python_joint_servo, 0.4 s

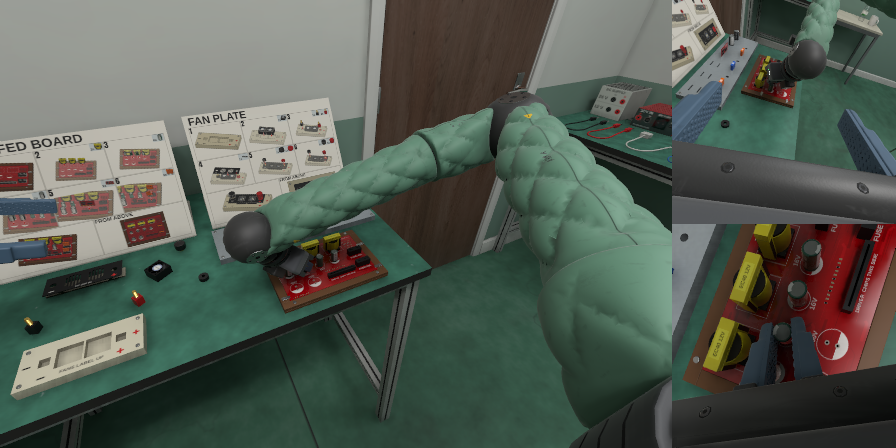R joints 95 42 -110 125 -119 106 145, 654 -214 35, 30 -54 -78, -87 -49 0, 15. L joints 44 58 -31 124 123 -54 143, 634 162 279, 6 -96 -27, -100 -7 4, 110. Torso joints 611. Base. Camera 140 -37 545, 72 -36 -59, -45 -90 0
right.servo_j([1.656, 0.724, -1.924, 2.189, -2.081, 1.847, 2.526])
right.gripper.move(0.015)
left.servo_j([0.768, 1.008, -0.543, 2.161, 2.141, -0.945, 2.491])
left.gripper.move(0.110)
torso.move(0.611)
base.move(0.000, 0.000, 0.000)

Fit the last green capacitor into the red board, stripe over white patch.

right.servo_j([1.659, 0.728, -1.921, 2.191, -2.075, 1.847, 2.522])
right.gripper.move(0.030)
left.servo_j([0.768, 1.009, -0.542, 2.163, 2.141, -0.944, 2.492])
